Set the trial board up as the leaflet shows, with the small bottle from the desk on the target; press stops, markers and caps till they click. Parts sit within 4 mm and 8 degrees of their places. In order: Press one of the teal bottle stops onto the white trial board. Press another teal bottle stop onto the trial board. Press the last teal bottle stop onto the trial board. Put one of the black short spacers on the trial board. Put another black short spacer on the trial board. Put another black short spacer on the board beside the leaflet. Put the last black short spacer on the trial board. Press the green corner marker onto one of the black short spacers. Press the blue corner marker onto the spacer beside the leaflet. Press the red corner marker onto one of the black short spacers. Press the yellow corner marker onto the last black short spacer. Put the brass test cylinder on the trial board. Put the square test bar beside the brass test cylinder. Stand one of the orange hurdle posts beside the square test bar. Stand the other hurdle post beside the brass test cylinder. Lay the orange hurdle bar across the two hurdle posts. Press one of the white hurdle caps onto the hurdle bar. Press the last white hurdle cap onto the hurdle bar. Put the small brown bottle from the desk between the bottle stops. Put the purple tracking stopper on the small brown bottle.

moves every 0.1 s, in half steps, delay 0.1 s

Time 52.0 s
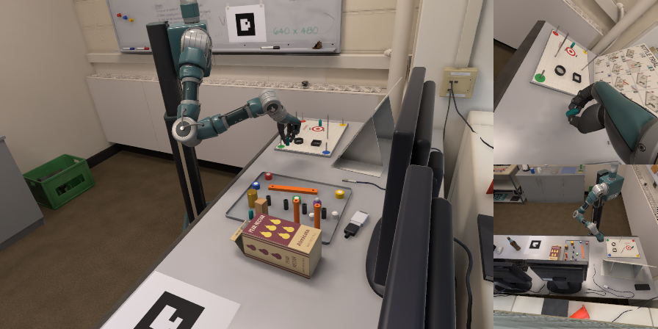C529 R531642551500600499572501569006t515536624i524558625m507558625r490543556l478542551e437615527

R571484595500512500500e585528539
R571486595500512498500
R571486597500512498500
R571484597500512498500
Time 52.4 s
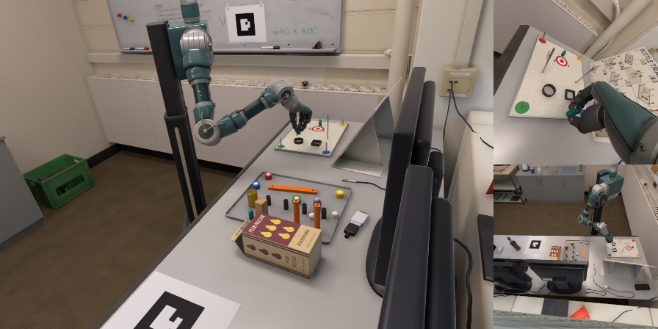C529 R543639567499600500577501564006t515536624i524558625m507558625r490543556l478542551e455620535

R571484597500512500500
R571486595500512498500
R571492595500512498500
R569502595500512498500e569502581
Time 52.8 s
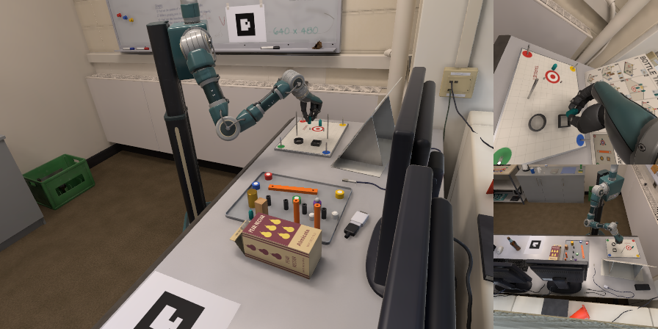C529 R558636587499600500582501557006t515536624i524558625m507558625r490543556l478542551e472623547

R567520592500512498500e557500582
R563542588500510498500e543498572
R551564574500510498500e533492539
R540578555e521492519
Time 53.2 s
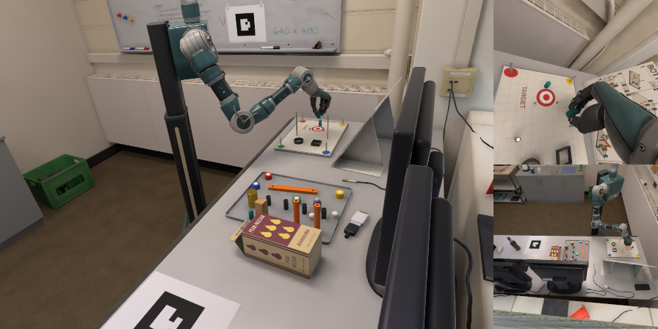C529 R572638605499600500586501550006t515536624i524558625m507557625r490543556l478542551e485623563

R525578533500504498500e512492498
R513562518e506496494
R504542508500502498500e500500492
hold
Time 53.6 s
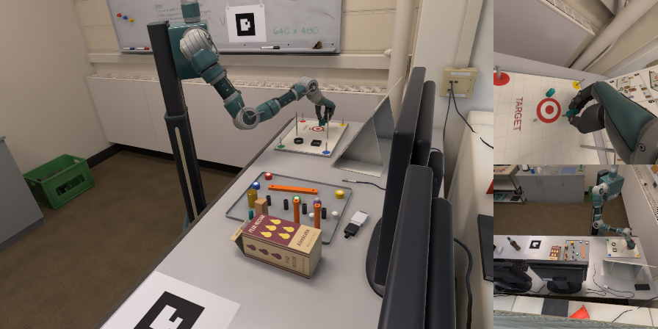C529 R580652616499600499588501547006t515536624i524558625m507558625r490543556l478542551e488621565

R496506500
hold
Rt503513496m499494497
hold
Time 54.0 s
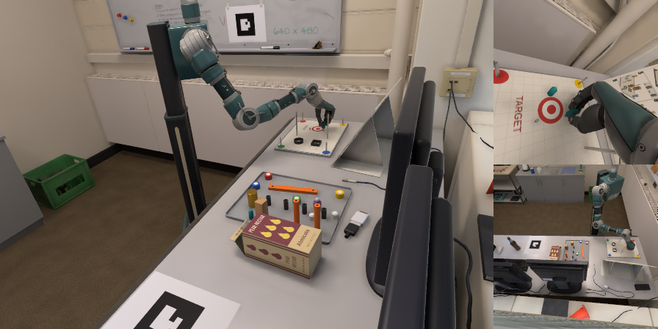C529 R580656616500600499589500546006t515536624i524558625m507558625r490543556l478542551e488621564

hold
R496500500506500494500
R492500500508500488500
R492502500508500490500
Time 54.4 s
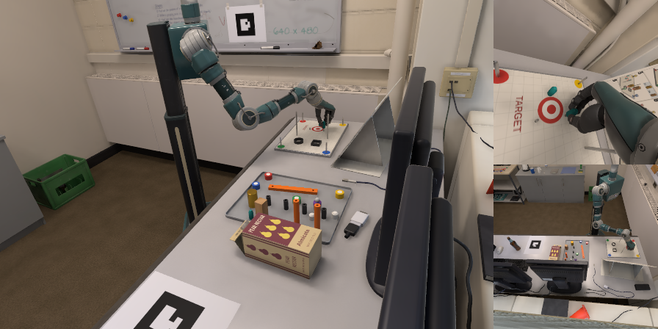C529 R580656616501600501589499546006t516536624i524558625m506557624r490543556l478542551e487622564

R496502502
R500508502
R500510502
R498506502
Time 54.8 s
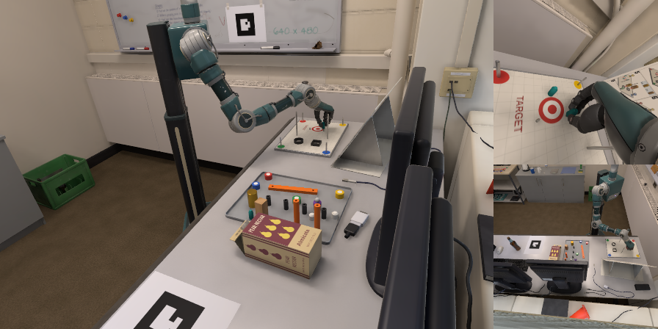C529 R579657616505600505588493546006t516536624i524558625m506557624r490543556l478542551e484623563

hold
Rt501513495i498490496
hold
hold
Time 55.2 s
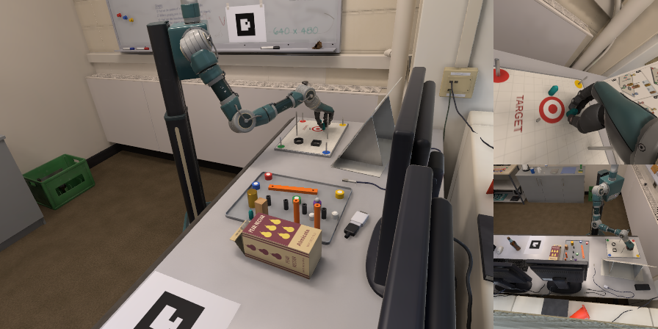C529 R579658616505600505588493546006t516536624i524558625m506557624r490543556l478542551e484623563

hold
hold
R496498502
hold
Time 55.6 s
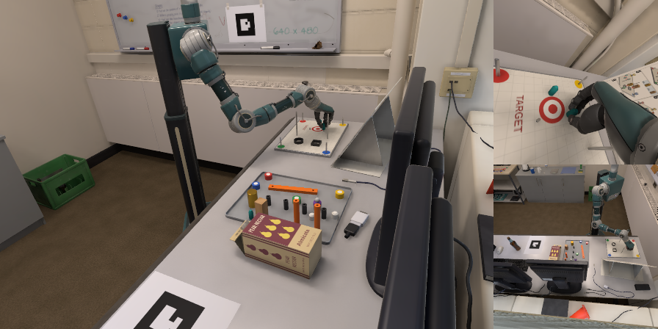C529 R579658616505600505588493546007t515535624i524557625m506557624r490543556l478542551e484623563

hold
R498504502500500506500t503517494i497490496m500494497
R500510502502500512500t503520493i497488496m500492496
R500516502502500512500
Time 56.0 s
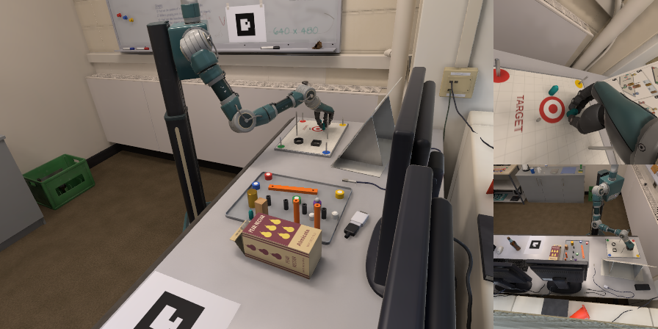C529 R579659616503600505589495546007t515536624i524558625m506557624r490543556l478542551e484623563

R498522502i497487495m500491496
R496520502
R494520502
R496522502
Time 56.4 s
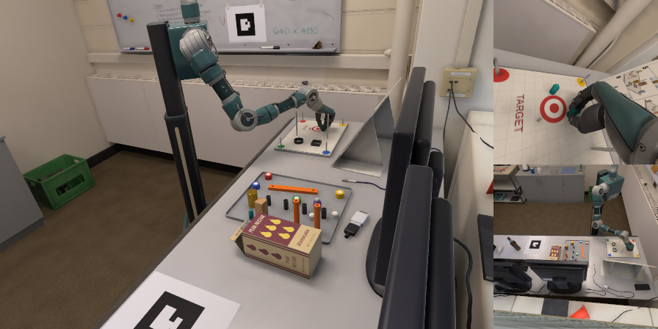C529 R580661616500600506589497546006t514536624i523558625m506557624r490543556l478542551e486622564

R494524502
R494522502
Rt503522491i499490496
R494512500
R494504500
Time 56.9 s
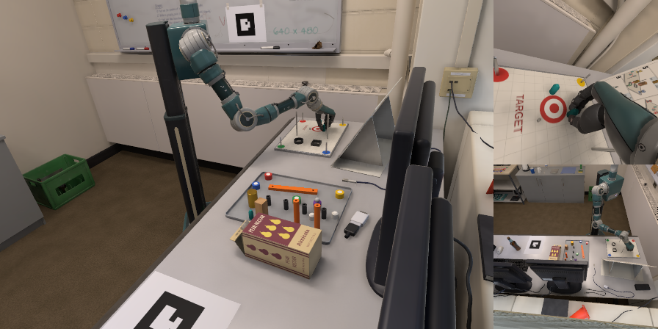C529 R580661616501600506589497546006t514536624i523557625m506557624r490543556l478542551e486622564

R494498502
R494492502
Rt503520492i497488495
hold
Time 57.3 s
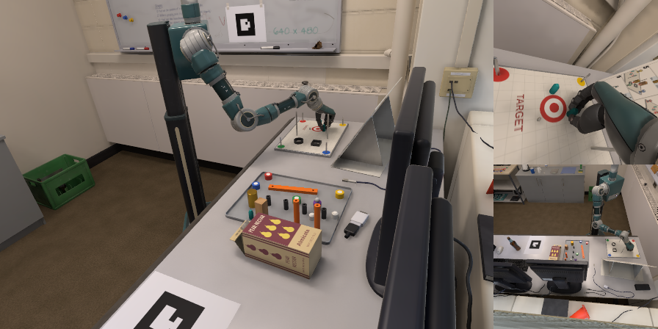C529 R580661616499600505589498546006t514537623i524558625m506558625r490543556l478542551e486622564

hold
R496496504t501510497i499494498m499495498
R496500502t500499500i501500500m500499500
Ri500501500m500501500
Rt500498500i500501500m501502500
Rt500498500i500502500m500502500
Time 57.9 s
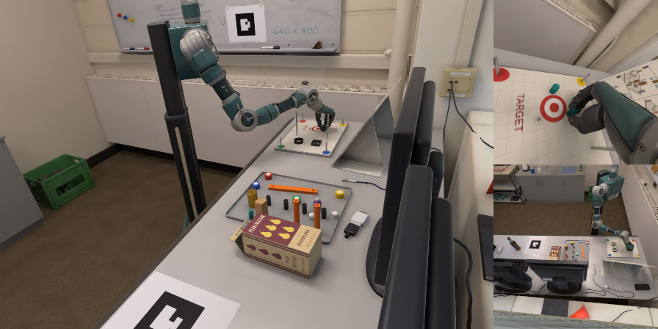C529 R579660616500600505589498546009t514535624i525560626m506559625r490543556l478542551e486622563

R498496502t500497500i500502500m500503500
R496470500t501492500i500508499m500509500r500500503l501498502
R496440496500502500500t501491500i499509499m500512499r500499504l500499503
R493412482500508500500t501492501m500510500r500497504l501498506
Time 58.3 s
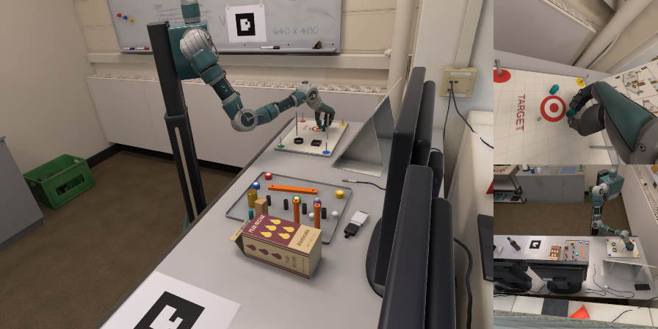C529 R579657616499600505589498546021t515530624i524565625m506566625r490542557l478541552e486622563

R489398466500514500500i500503500m500503500r500498505l500499504
R484392451498520500500m500499501r500500504
R482394443498524500500r500500504l500500502
R476408433498528500500r500500502
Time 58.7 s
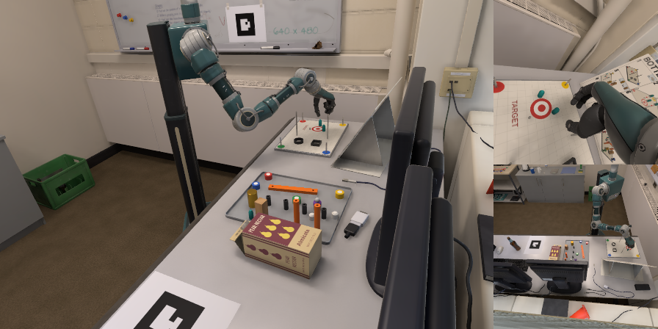C529 R577638608500600505593498536032t515524625i524570625m506571625r490540563l478540557e487620559

R471424421500532500500m500499500r500500502
R463456405500538502500l500500501
R460484394498544502500
R456504388498546502500r500500501
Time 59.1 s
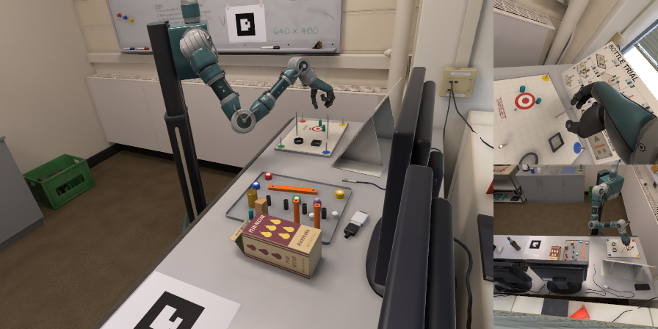C529 R572625594501600505598498518032t515524625i524570625m506570626r490540565l478540558e485619552

R452510388498546502500l501500501
R450514388498546502500
R450512390498548502500
R448512392498548502500
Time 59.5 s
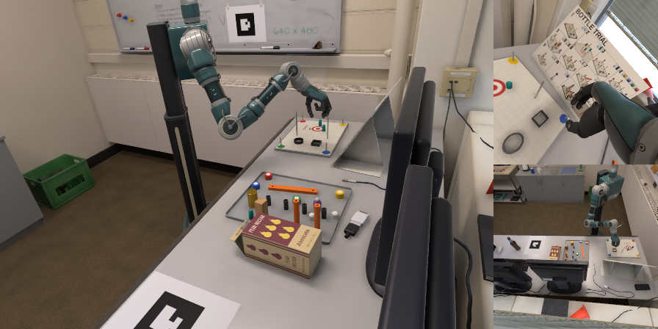C529 R564627571502600504599499486032t515524625i524570625m506570626r490540566l479539559e473621544

R446512392496548502500
R442514394496548502500
R442512394498548500500
R440512396498546500500
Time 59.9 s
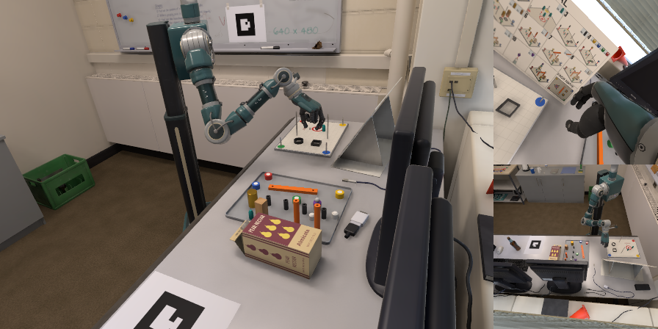C529 R552630547502600502587500451032t515524625i524570625m506570626r490540566l479539560e461622540

R438512396498546502500
R436512400498546502500
R434512400498548502500
R432512401498548502500
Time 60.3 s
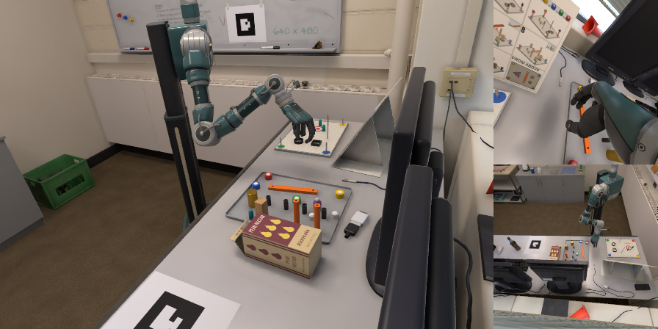C529 R540632526502600501567500426032t515524625i524570625m506570626r490540566l479539560e450623538

R430512401498548502500
R427512403498548502500
R427512405498546502500
R425512407500546502500
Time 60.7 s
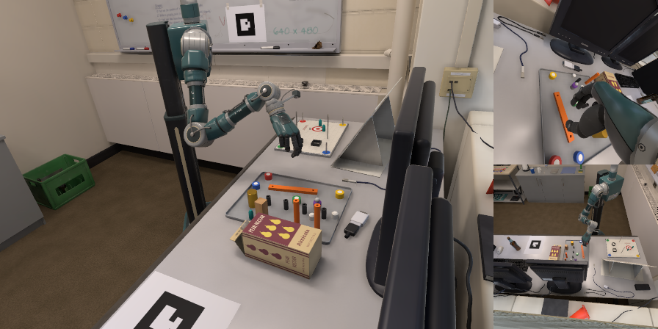C529 R526635506501600500539500408032t515524625i524570625m506570626r490540566l479539560e443623539

R423512407500546502500e478494497
R421512409500548502500e480494493
R419510411498548502500
R419510413498546502500
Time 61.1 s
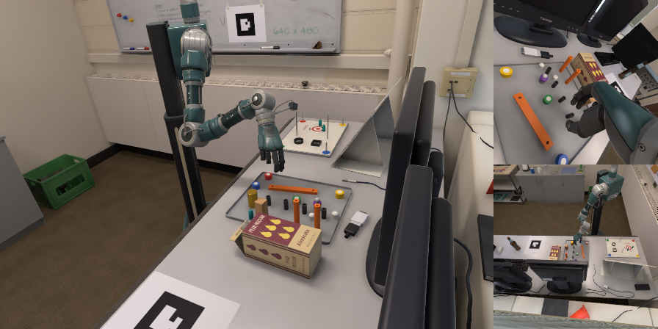C529 R511637487500600501508501400032t515524625i524570625m506570626r490540566l479539560e438623539

R419512415498546502500
R419522417500544502500
R423536423500542500500
R440558442500532500500e492498502
